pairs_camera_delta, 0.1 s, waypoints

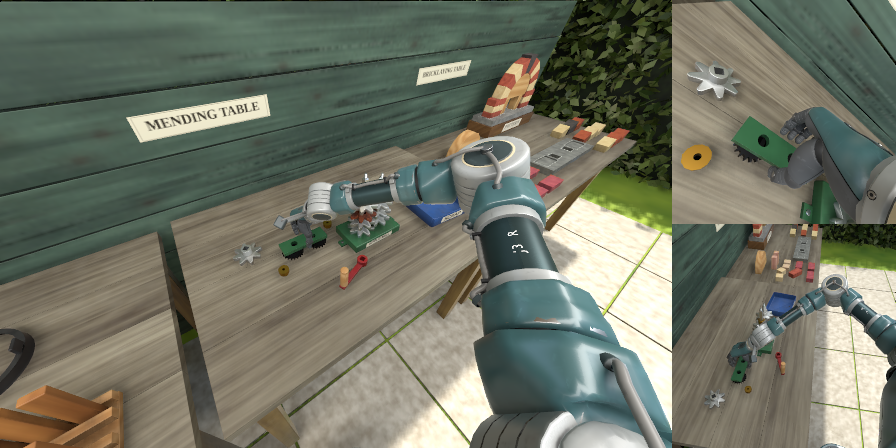R -100 40 740, 0 73 68, -56 -56 61, 54, tips 15 12 124, 21 82 125, 4 82 125, -12 81 121, -28 79 109. Base. Head -23 42. Camera 576, 0 -74 -68

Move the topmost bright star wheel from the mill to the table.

position x=+0 y=-18 z=-17 rotation rx=+0.1 ry=+0.2 rz=-0.1 grip=+1 thumb thumb_x=+0 thumb_y=-1 thumb_z=+0 index index_x=+0 index_y=-1 index_z=+0 middle middle_x=+0 middle_y=+1 middle_z=+0 ring ring_x=+0 ring_y=+1 ring_z=+0 little little_x=+0 little_y=+5 little_z=+0 | base forward=+0 left=+0 turn_left=+0.0 | head pan=-0.5 tilt=-0.1
